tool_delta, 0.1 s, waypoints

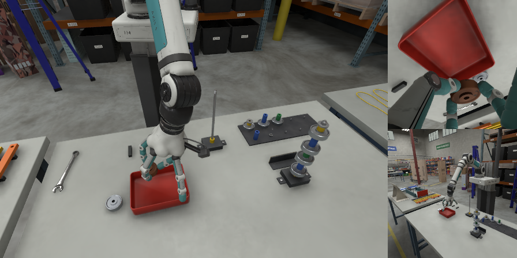R -99 467 356, -27 96 -7, -93 -28 -25, 51, tips 0 5 138, 110 -36 130, 29 37 147, -29 38 147, -110 -36 130. Base. Camera 575, -1 67 74, 100 1 0

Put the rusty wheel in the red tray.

R508503528499500503485t500499501i501500499m491497498r508498499l499500499 B500500500
